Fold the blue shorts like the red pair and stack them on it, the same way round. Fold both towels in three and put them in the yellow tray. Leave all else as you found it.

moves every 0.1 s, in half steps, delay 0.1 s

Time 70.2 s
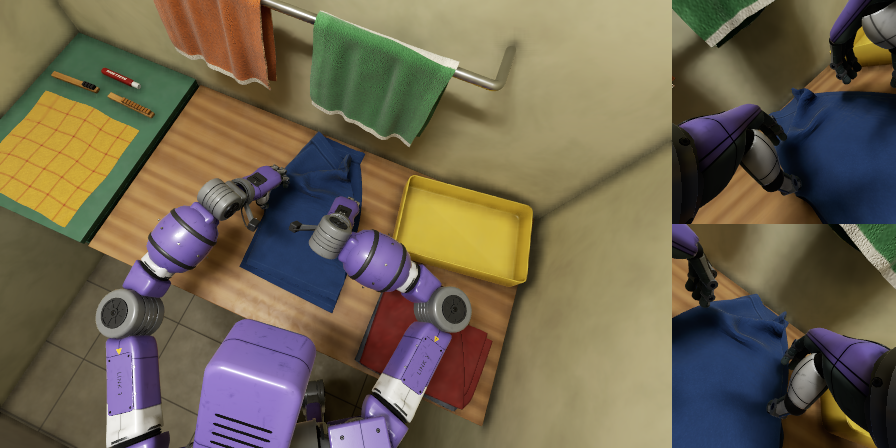C571 R516727332500600500539500592059t515509624i521584625m504584625r488585622e570698273 L474727351508599511439514422060t515491624i521416625m504416625r488415622e409696270

R495500503500498500500 L494500501 B500501497
R495500505 L494500501500498500500 B500502496
R495500503500498500500 L494500499 B499503494
R493500504 L490500500500498500500 B499503493
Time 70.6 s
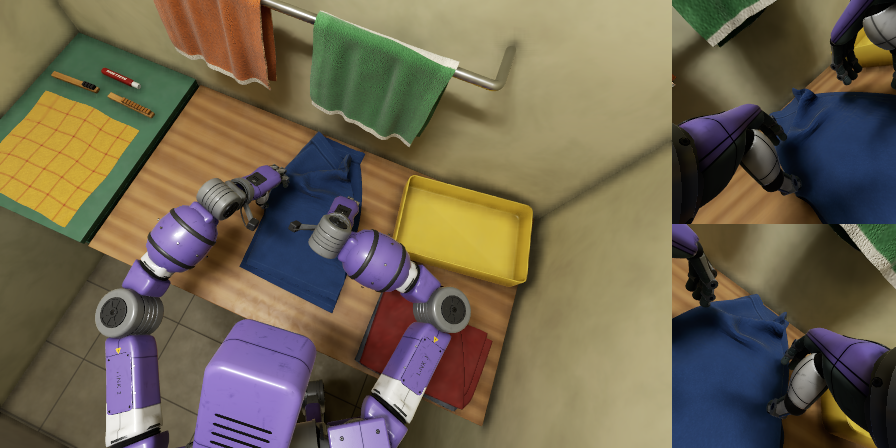C571 R516727333500600500539500592059t515509624i521584625m504584625r488585622e569698273 L474727351509599511439514422060t515491624i521416625m504416625r488415622e409696271

R491500504500496500500 L488500501500496500500 B500503493
R489502507 L488500503 B500504492
R488502509500496500500 L486502503500496500500 B499505491
R485500508500496500500 L484500500 B499505489
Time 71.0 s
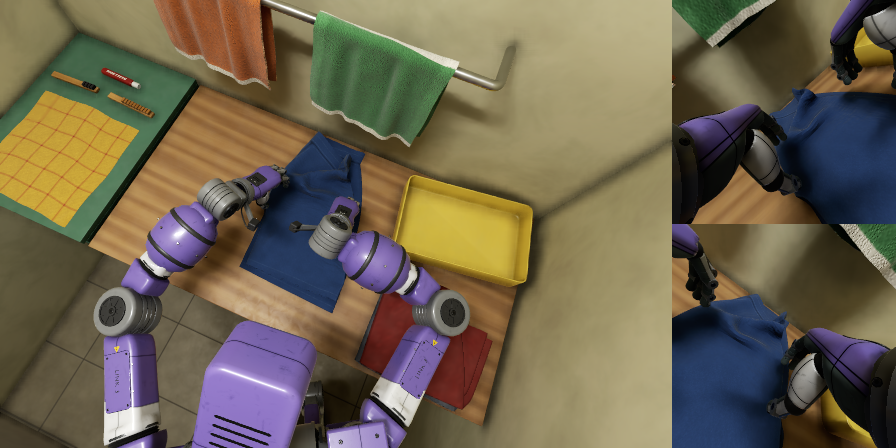C571 R515727333500600500539500592059t515509624i521584625m504584625r488585622e568699271 L474727352509599511439514422060t515491624i521416625m504416625r488415622e408696271

R485498508500496500500 L482498500500496500500 B499505488
R486500512500494500500 L483500504500494500500 B499506487
R484500512500494500500e488492509 L480500503500494500500 B499506487
R482498511500494500500 L478500501500494500500 B499507486
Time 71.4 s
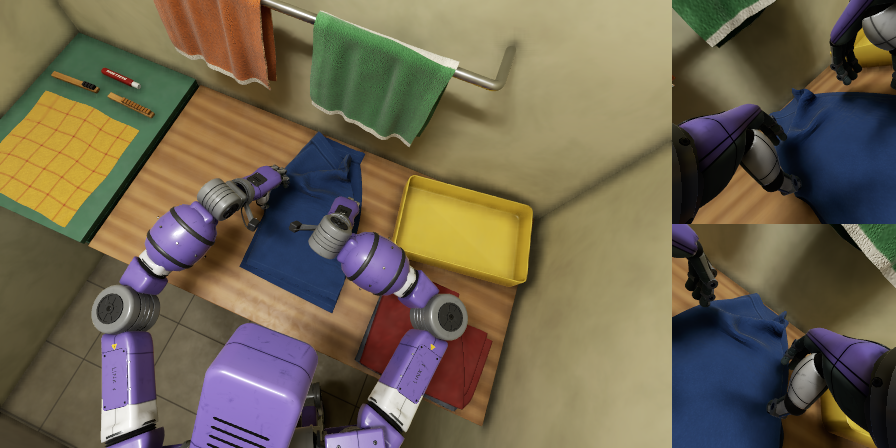C571 R516727333500600500539500592059t515509624i521584625m504584625r488585622e567698269 L474727351509599511439514422060t515491624i521416625m504416625r488415622e406696273

R482500511500494500500 L478500503500494500500 B499507485
R480502511500494500500 L476500504500494500500 B499507484
R479500513500494500500 L474500504500494500500 B499508483
R479500513500494500500 L474500502500494500500e480492495 B499508482
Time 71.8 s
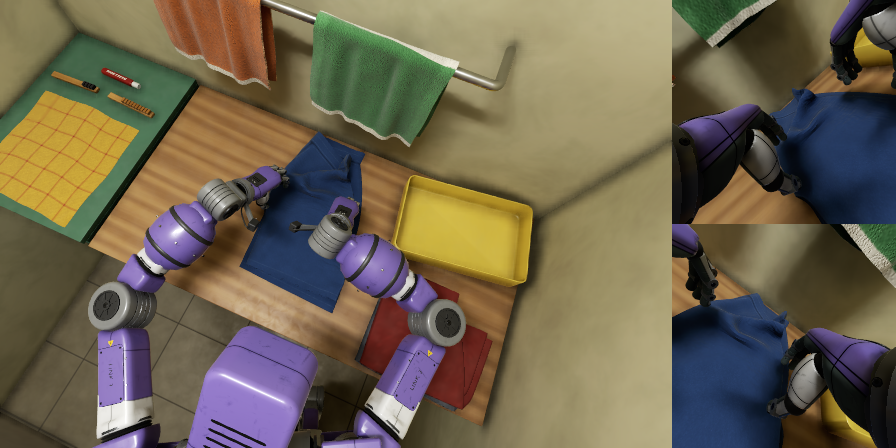C571 R516727332500600500539500592059t515509624i521584625m504584625r488585622e565698266 L474727351509599511439514422060t515491624i521416625m504416625r488415622e404696274

R477500514500492500500 L472500503500492500500 B499509481
R477500514500492500500 L472498503500492500500 B499509481
R475500514500492500500 L470502503500492500500 B499509481
R475500516500492500500 L470500505500492500500 B499510480
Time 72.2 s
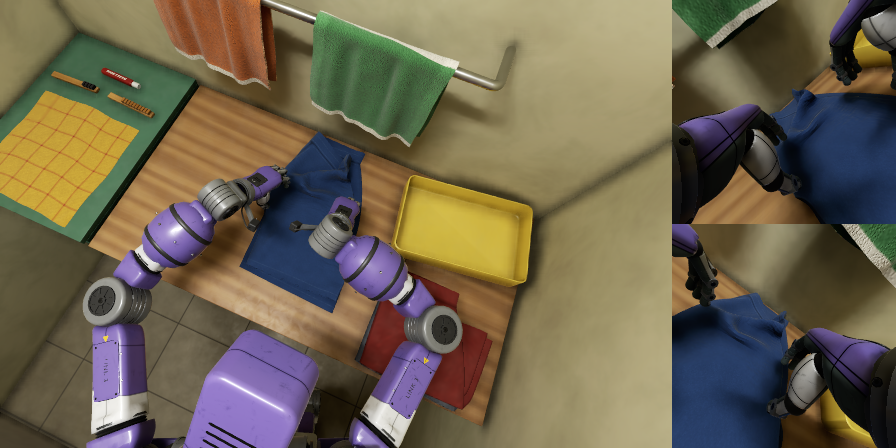C571 R516727332500600499539501592059t515509624i521584625m504584625r488585622e562698262 L474726351509599511439514422060t515491624i521416625m504416625r488415622e401695277

R475500516500492500500 L470500503500492500500 B499510479
R473500517502492500500 L468500504500492500500 B499510479
R473500517502490500500 L468500504500490500500 B499510478
R473500517500490500500 L466500504500490500500 B499511477
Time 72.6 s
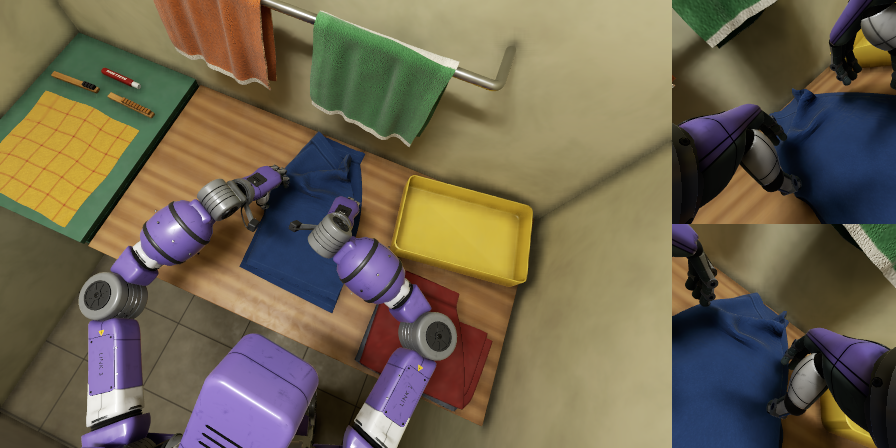C571 R516727333500600500539500592059t515509624i521584625m504584625r488585622e559698259 L474727351509599511439514422060t515491624i521416625m504416625r488415622e399696280

R471498517500492500500 L466500504500492500500 B498511477
R471498517500492500500 L466500504500492500500 B498511477
R471500517500490500500 L464500505500490502500 B499511476
R470500520500490502500 L464500505500490502500 B499511476
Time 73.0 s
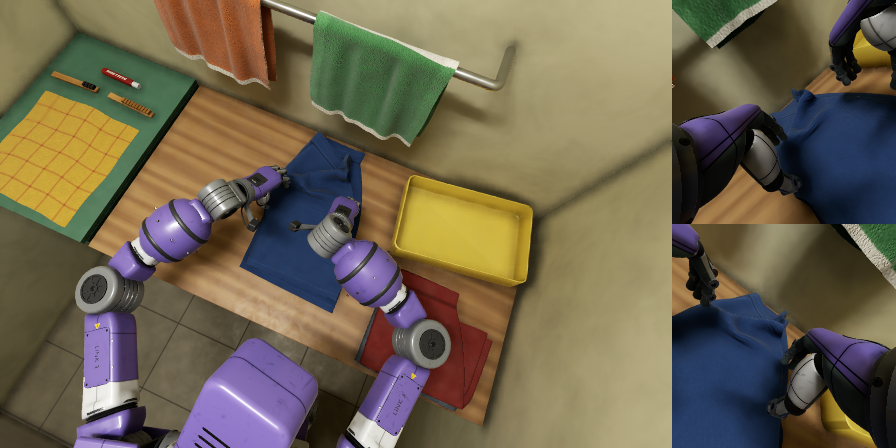C571 R516727332500600499539501592059t515509624i521584625m504584625r488585622e556697255 L474726351509599511439514422060t515491624i521416625m504416625r488415622e396696283

R470500520500490500500e482492512 L464502505500490500500 B499511476
R469500518502490500500 L464500503500490500500e474494494 B498511476
R471500517502490500500 L464500505500490500500e474490494 B498511476
R469500518500490500500 L464498505500490500500e474494494 B499512475
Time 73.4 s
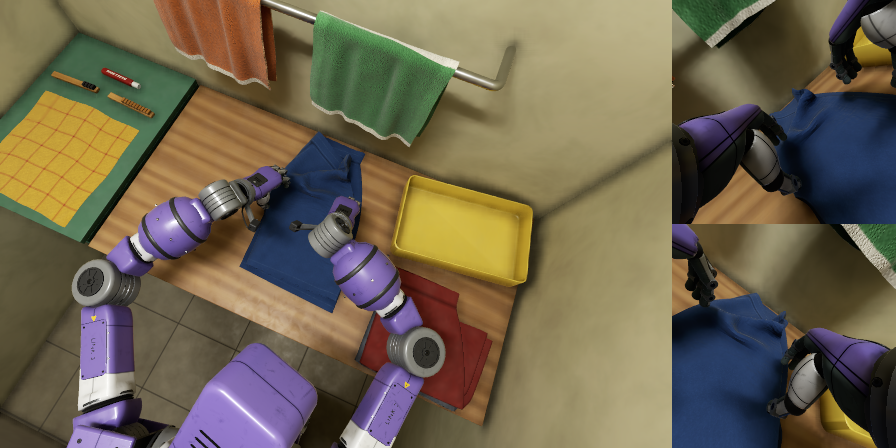C571 R516727332500600500538500592059t515509624i521584625m504584625r488585622e552696251 L474727351508599512440514422060t515491624i521416625m504416625r488415622e393695286

R470500520500490500500 L464500505500490500500 B499512475
R470500520500490500500 L462500505500490500500 B499512475
R469500518500490500500 L464500503498492500500 B498512475
R469500518500490502500 L464500505500492500500 B498512475
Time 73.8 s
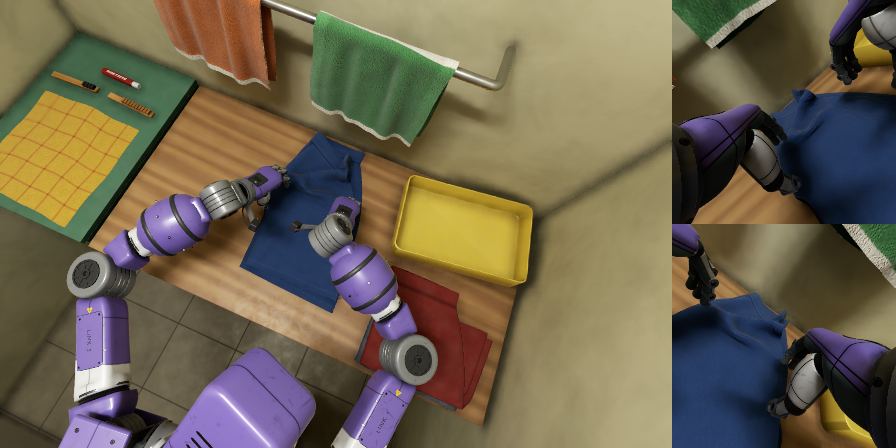C571 R516727332500600499539500592059t515509624i521584625m504584625r488585622e547696248 L474726351509599511439514422060t515491624i521416625m504416625r488415622e391695290

R470500520500490500500 L464502505500490500500 B499511475
R472500519500492500500 L464500505500490500500 B499511476
R472500519500492500500 L466500504500490500500 B499511476
R469500518500490500500 L466500504500490500500 B498511477
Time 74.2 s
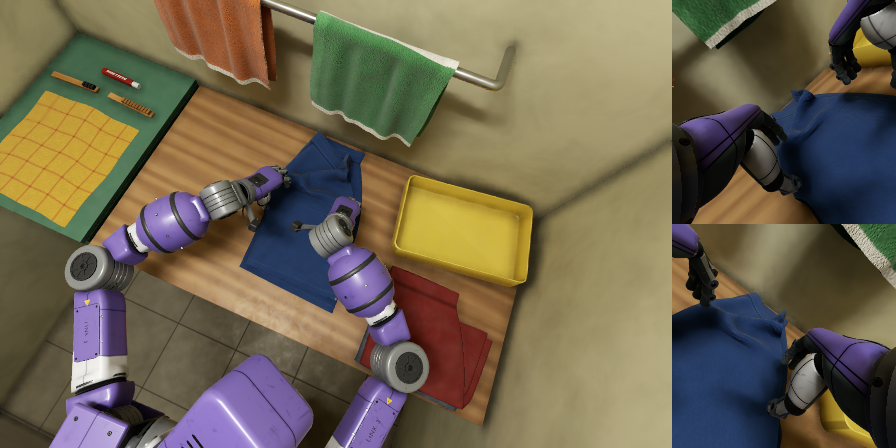C571 R517727332500600499539501592059t515509624i521584625m504584625r488585622e543696245 L475727351509599511439514422060t515491624i521416625m504416625r488415622e389696294

R471500517502490500500 L466500504500490500500 B498511477
R473500517502492500500 L466500504500492500500 B499511477
R473500517500492500500 L468500504500492500500 B499511477
R473502517500490500500e482492512 L466500506498490500500 B499510478
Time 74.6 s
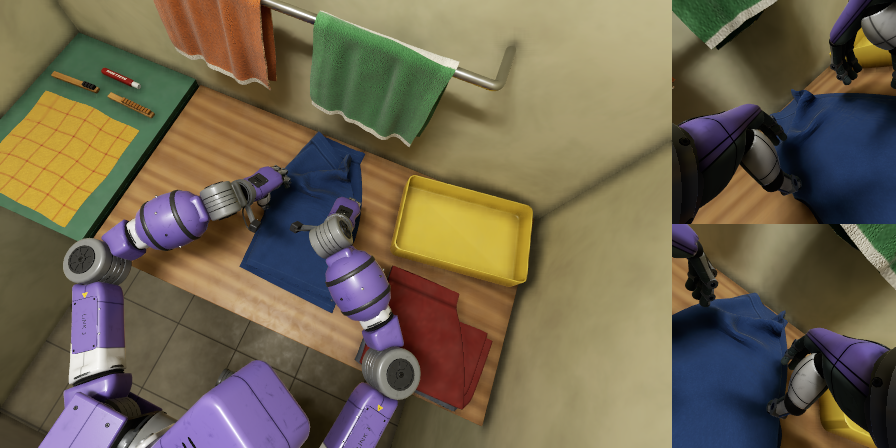C571 R517727332500600500539500592059t515509624i521584625m504584625r488585622e538696243 L475726351509599512439515422060t515491624i521416625m504416625r488415622e387696298

R473500515500490500500 L468500504500492500500 B499510479
R475500516500492500500 L470500503500492500500 B499510478
R473500517500492500500 L470502503500492500500 B498510479
R477500516500492500500 L470500503500492500500 B498509480
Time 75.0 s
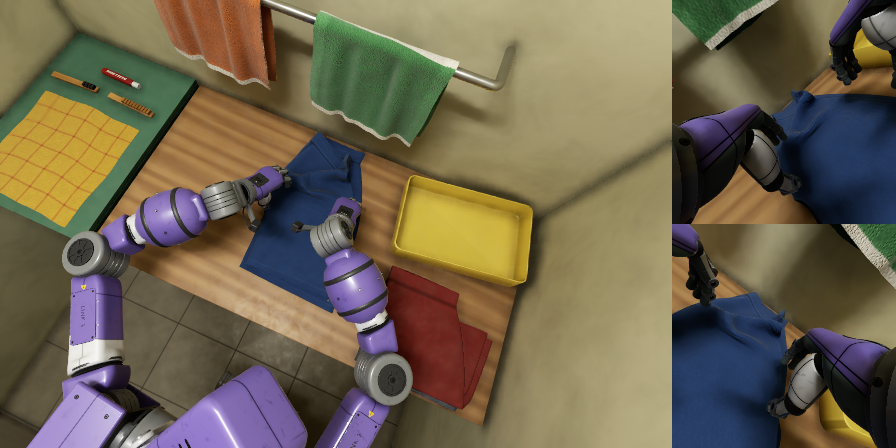C571 R517727332500600499539500592059t515509624i521584625m504584625r488585622e534695241 L475727351509599511439514422060t515491624i521416625m504416625r488415622e386696301

R477498514500492502500 L472500503500492500500 B499509481
R479500513500494500500 L474500504500492500500e483492496 B499509482
R479502515500494500500 L474500504498494500500 B499508483
R479500513502494500500 L474500502500494500500 B499508483
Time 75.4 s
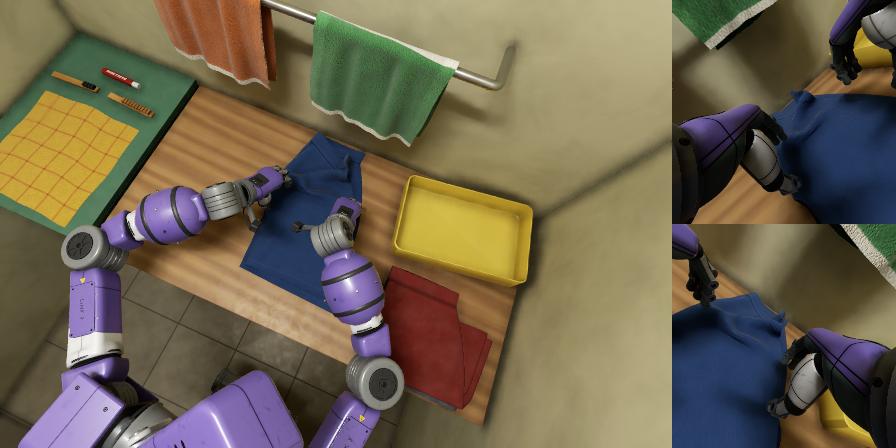C571 R517727332500600499539501592059t515509624i521584625m504584625r488585622e530695239 L475727351509599511439514422060t515491624i521416625m504416625r488415622e385695304

R480498511502494500500 L476498504500494500500 B499508483
R482500511500494500500 L478500503500494500500 B499507485
R482500512500494500500 L480500503500494500500 B499506486
R484500510500494500500 L480500503500494502500 B499506486
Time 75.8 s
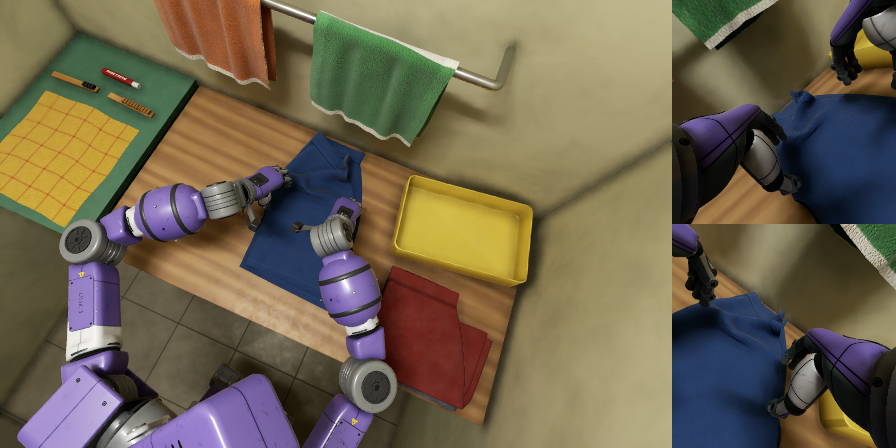C571 R517727332500600500539500592059t515509624i521584625m504584625r488585622e527695238 L475727351509599511439514422060t515491624i521416625m504416625r488415622e384696307

R486500510500494500500 L482500502500496500500 B499506487
R486500510 L482500502500496500500 B500506488
R485500508500496500500 L484500502500496500500 B500505490
R489500507500496500500 L488502501500496500500 B499505491
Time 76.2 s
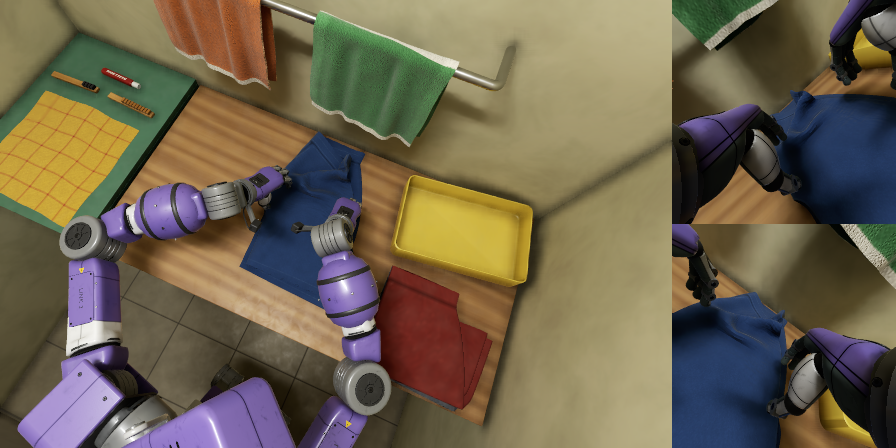C571 R517727332500600500539500592059t515509624i521584625m504584625r488585622e524694237 L475726351509599511439514422060t515491624i521416625m504416625r488415622e383696309

R491500506500496500500 L488502501500496500500 B499504491
R489500507 L486500501 B499503492
R491500506500498500500 L490500502500498500500 B500503493
R495500503500498500500 L494500501 B500503494
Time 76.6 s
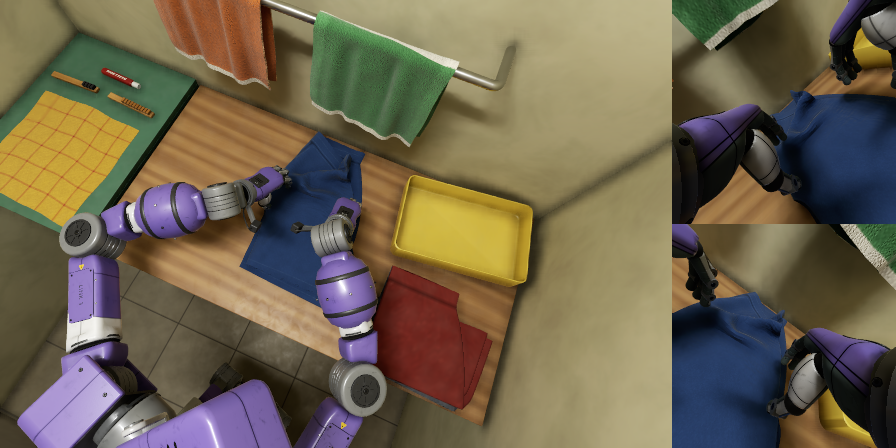C571 R517727332500600500539500592059t515509624i521584625m504584625r488585622e522694237 L475727351509599511439515422060t515491624i521416625m504416625r488415622e383696310

R495500503500498500500 L494500501498498500500 B500502495
L494500499 B500502497
R498500500 L496498501500498500500 B500501498
hold
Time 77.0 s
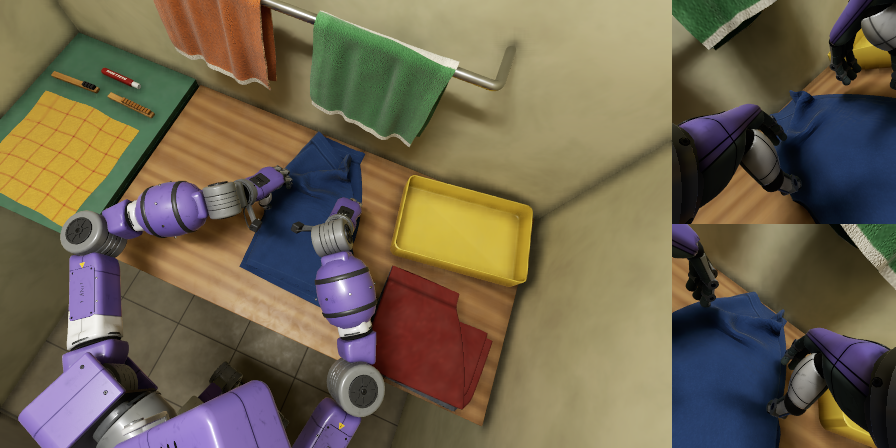C571 R517727332500600500540500592059t515509624i521584625m504584625r488585622e522694237 L475727351509599511439514422060t515491624i521416625m504416625r488415622e383696311

L500500500
R500500500
hold
hold
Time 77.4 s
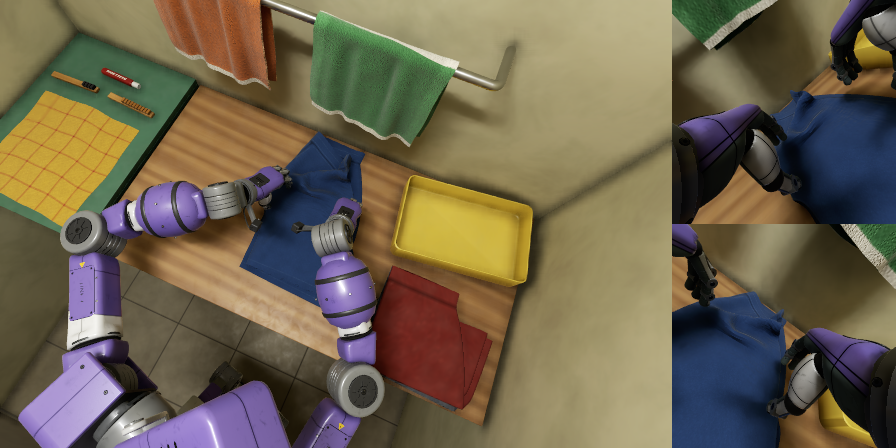C571 R517727332500600500540500592059t515509624i521584625m504584625r488585622e522694237 L475727351509599511439514422060t515491624i521416625m504416625r488415622e383696311

hold
R498510500 L500510502498498500500
R498520500 L499520502497496503500
R499526502 L499526504495494505500
R497530503 L497530505493492506500
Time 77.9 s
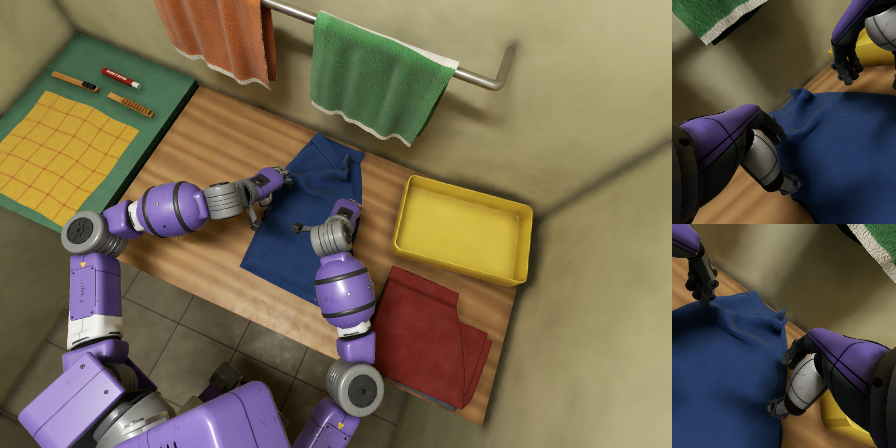C571 R517730332500600500540500592059t515509624i521584625m504584625r488585622e522696237 L475729351507599509440512421060t515491624i521416625m504416625r488415622e384697311

R495532503 L497534503493492506500
R495534503 L497536505493492506500
R497534503 L499534506493492504500
R499532502 L499532504493494504500
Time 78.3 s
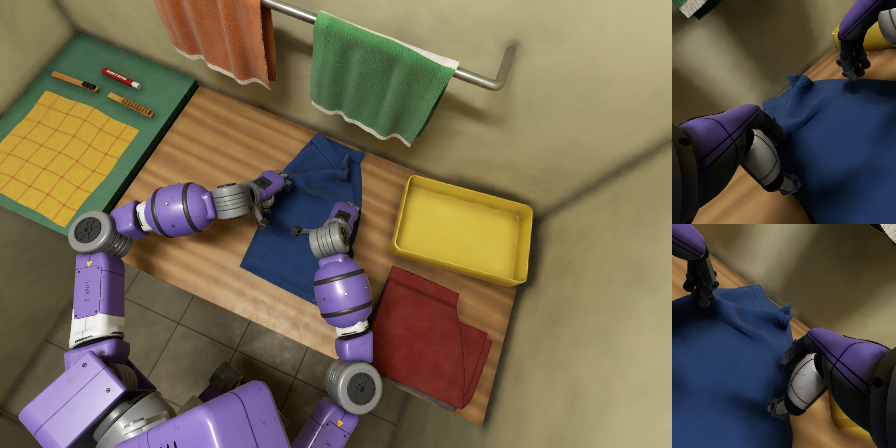C571 R516737332500600500540500592059t515509624i521584625m504584625r488585622e521700237 L474737352503600504445505417060t515491624i521416625m504416625r488415622e387699312

R498528500 L497528503495494505500
R498522500 L499520502497494505500
R498512500 L499512502
R498504500
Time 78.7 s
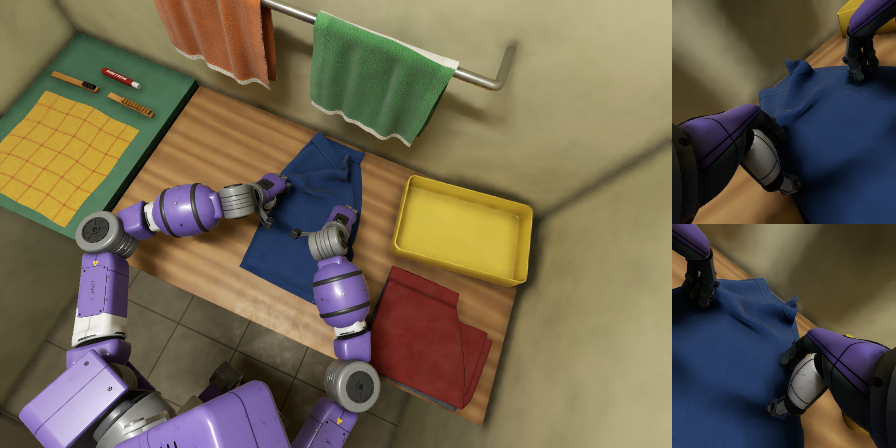C571 R516742333500600500540500592059t515509624i521584625m504584625r488585622e521703237 L474742353500600500449500414060t515491624i521416625m504416625r488415622e388700312

hold
hold
hold
R500508500 L500506500
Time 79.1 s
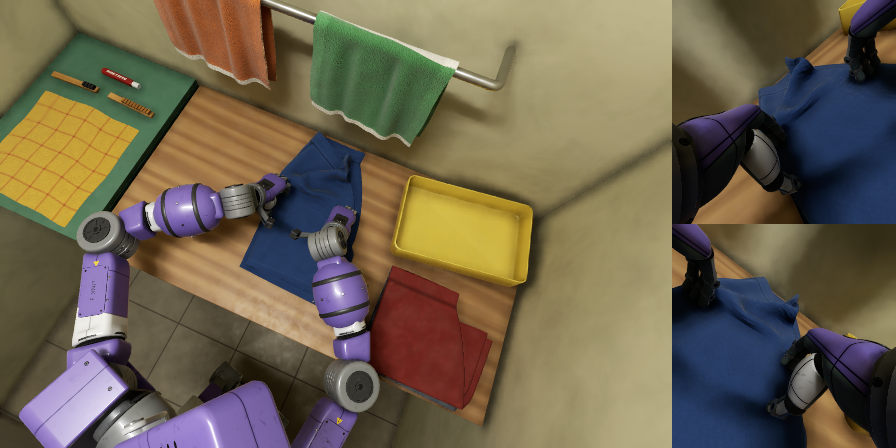C571 R515743333500600500540500592059t515509624i521584625m504584625r488585622e521703237 L474743353500600500449500414060t515491624i521416625m504416625r488415622e388700312

R500514500 L500514500
R502516500 L500518500
R502514500 L500514500
R500512500 L500510500
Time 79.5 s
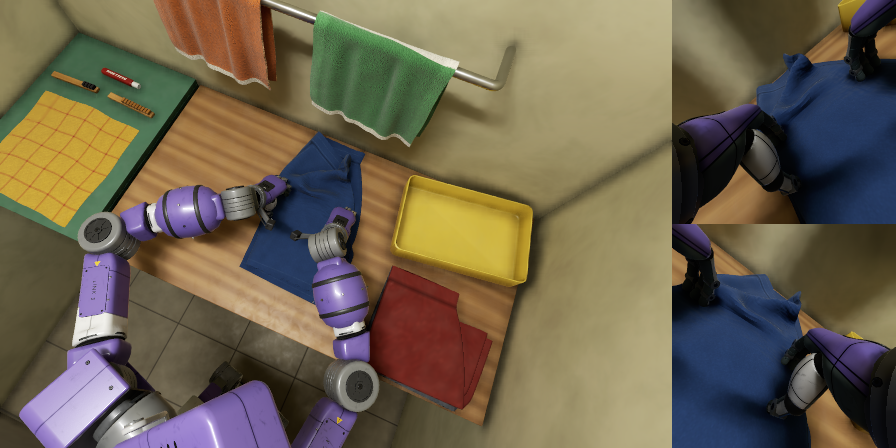C571 R515745333500600500540500592060t515509624i521584625m504584625r488585622e521705237 L474745353500600501449500414060t515491624i521416625m504416625r488415622e388701312

R500512500m500501500 L500510500
hold
R502510500
Ri500501501 L500510500
Rm500501501
Li501501500
hold
Ri501501500 Lt500500501r499500499
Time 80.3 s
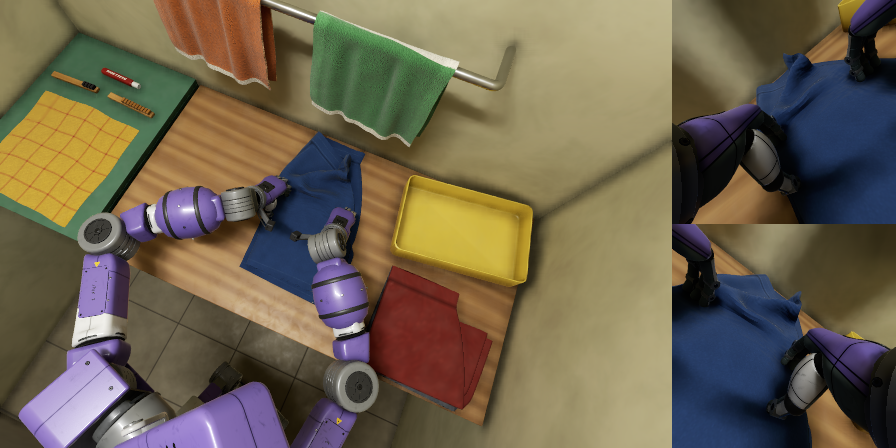C571 R515745333500600500540499592060t515509624i521584626m504584625r488585622e521705237 L474745353500600501449501414060t515490625i521416625m504416625r487415621e388702312

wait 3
R500510500t500503500i500499499m500498500r500497500 Lt500499500i500503500m500503501r500503501
R500510498t500506500i500496499m500495500r500495500 L500510498t500498499i500505500m500505500r500505501
R499510496i500495500 L497510497i500505500r500505501
R499510494i500495500m500495500r500495500 L497510495t500496500i500505500m500505500r500505500
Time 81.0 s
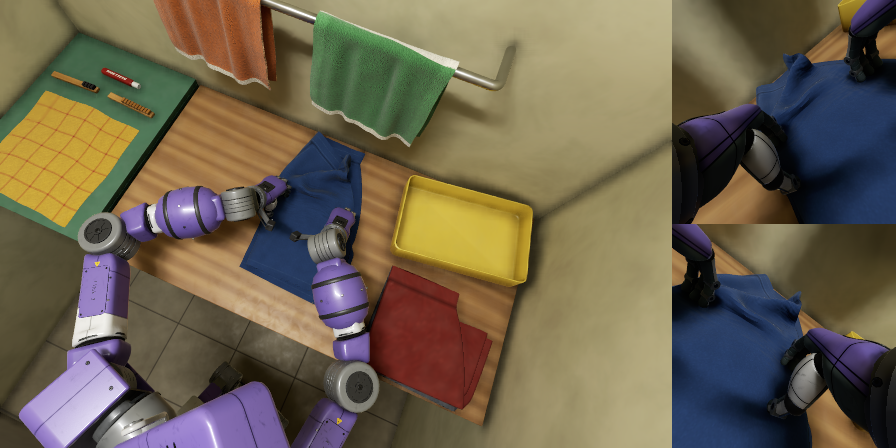C571 R515745332500600500540500592055t515511624i521581625m504581625r488581622e521705236 L474745352500600501449501414056t515489624i521419625m504419625r487419622e388702312

R499510494t500505500i500495500m500495500r500495500 L496510493t500495500i500505500m500505500r500505500
R499510494t500505500i500495500m500495500r500495500 L496510493t501495500i500505500m500505500r500505500
R499510494t500505500i500495500m500495500r500495500 L497510495t501496500i500505500m500505500r500505500
R499510494i500495500m500495500r500495500 L497510495t501496500i500505500m500505500r500505500
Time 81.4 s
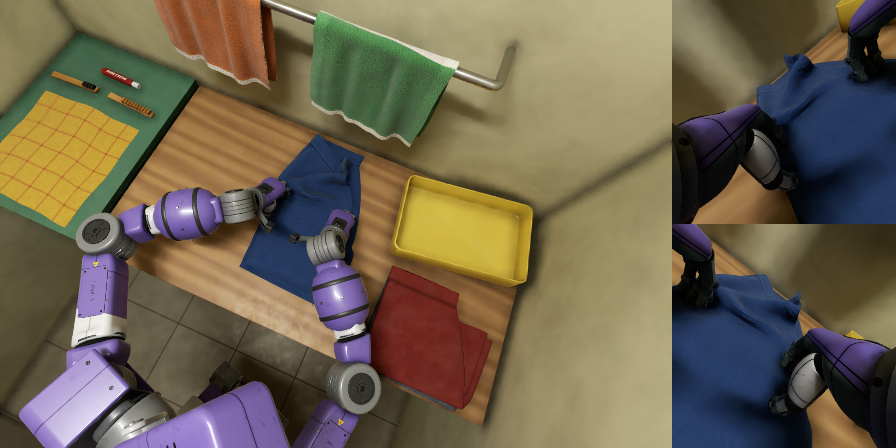C571 R515745331500600500540500592046t515515624i521577625m504577625r488575622e522705236 L473745351500600501449501414047t514485624i521422625m504424625r487425622e387702312

R499510494t500504500i500495500m500495500r500495500 L496512493t501496500i500505500m500505500r500505500
R498510492t500504500i500495500m500495500r500495500 L496510493t501496500i500505500m500505500r500505500
R498510492t500504500i500495500m500495500r500495500 L496510493t501496500i500505500m500505500r500506500
R499510494t500504500i500495500m500495500r500495500 L496512493t501496500i500506500m500505500r500506500
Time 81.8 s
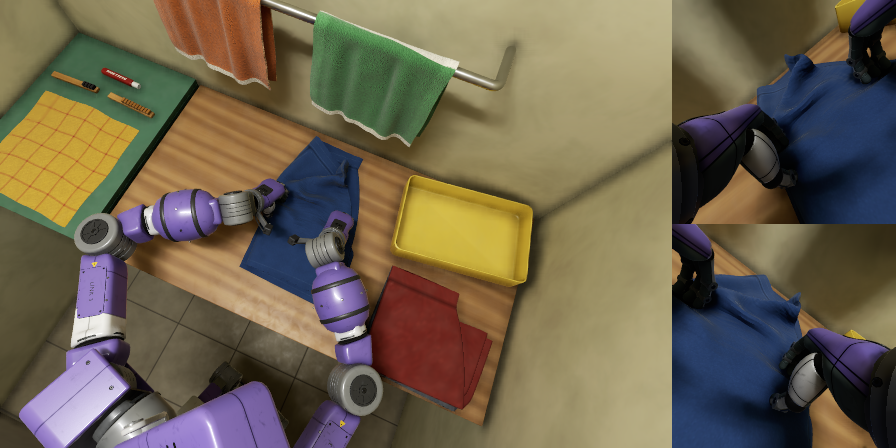C571 R514745330500600500540499592037t515520624i521573625m504571625r488568622e523706235 L473745350500600501449501414038t514480624i521427626m504429625r487431622e386702311

R499510494t500504500i500495500m500495500r500495500 L496512493t501496500i500506500m500505500r500506500
R498510492t500504500i500495500m500495500r500495500 L496510493t501496500i500506500m500505500r500506500
R498512492t500504500i500494500m500495500r500495500 L497512495t501496501i500506500m500505500r500506500
R499510494t500503500i500494500m500495500r500495500 L497512495i500507500m500505500r500506500
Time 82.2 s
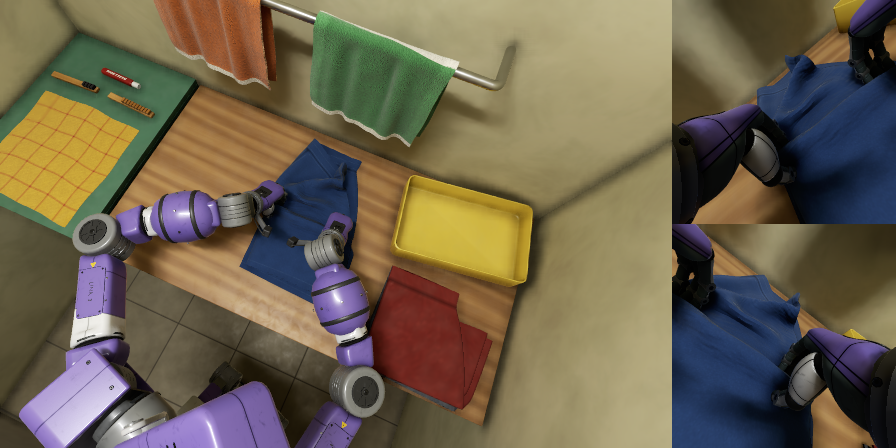C571 R514745329500600501540499592027t515525624i521568626m504566625r488562622e524706234 L472745349500600501449501414028t514476624i521432626m504434625r487438622e385702311

R499510494t500503501i500494500m500495500r500495500 L496512493t501495500i500507500m500505500r500506500
R499510494t500503501i500493500m500495500r500495500 L496512493t501494500i500508500m500505500r500506499
R498512492t500504500i500493499m500495500r500494500 L496512493t501494500i500508499m500506500r500507499
R498512492t500505500i500492499m500494500r500494500 L494512493t501494500i500509499m500506500r500506500
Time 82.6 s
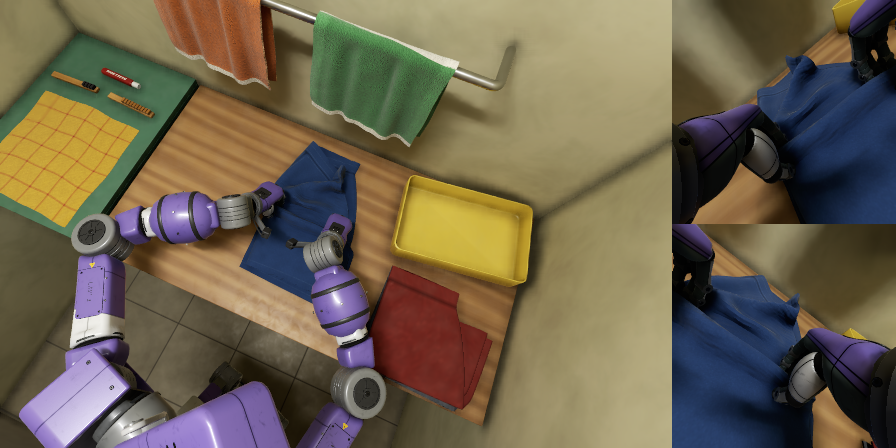C571 R513745328500600501540499592016t515530624i522561626m504561626r488555622e525706233 L472745348500600501449501414016t514471625i521440626m504441626r487447622e385702311

R499510494t500505500i499492499m500494500r500494499 L494512493t501493500i500503499m500506500r500505500
Rt500504500m500494500r500494499 Lt501493499m500506499r500506500
R501510498t500505500i500493500m500494500r500495499 Lt501493499m500507499
Rt501502499i500493499m500494499 L500510498t501496499i500502499m500502499r501500499
